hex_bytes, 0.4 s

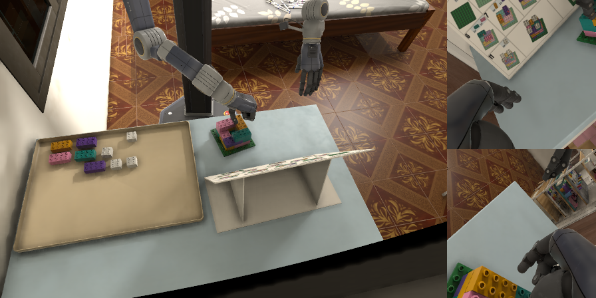R 96 742 611, 8 99 -9, 96 -5 28, 22, tips 14 21 124, 15 72 125, 6 43 73, -10 41 62, -22 40 57. L 311 704 768, 0 100 0, -3 0 100, 96, tips 15 12 123, 21 -106 124, 4 -106 125, -12 -107 122, -28 -104 102. Base. Camera 836, 3 84 55, 100 -4 0

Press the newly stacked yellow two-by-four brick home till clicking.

7F18717FF74A9B3B4FC3580080080080080080080080A80E8017FE81F800800800800800800800800800000800800800800800800800800800800800800800800800800800800
